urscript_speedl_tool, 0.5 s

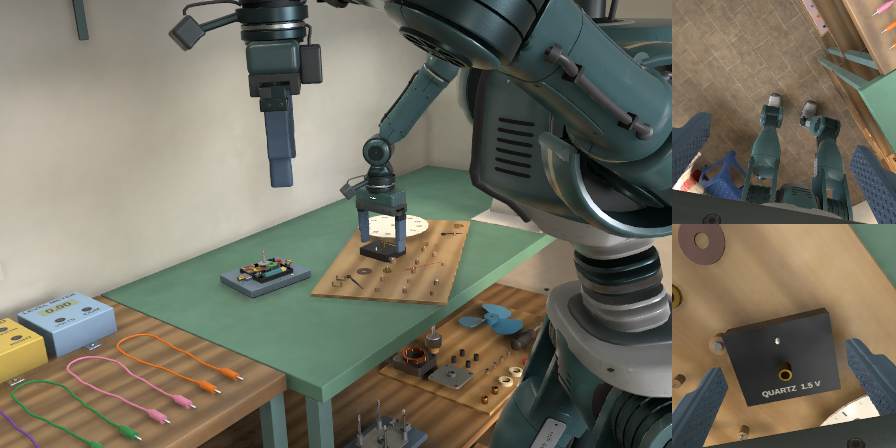R 74 532 1441, 0 100 0, -70 0 71, 94. L -63 161 695, 0 100 0, -3 0 100, 110. Base. Camera 571, -2 32 95, 100 5 0

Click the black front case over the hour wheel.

speedl(in_tool([0.001, -0.001, 0.022, 0.00, 0.00, 0.00]), a=5) # right
rq_move(37) # right
speedl(in_tool([0.000, 0.000, 0.000, 0.00, 0.00, 0.00]), a=5) # left
rq_move(0) # left
set_base([0.000, 0.000, 0.000])
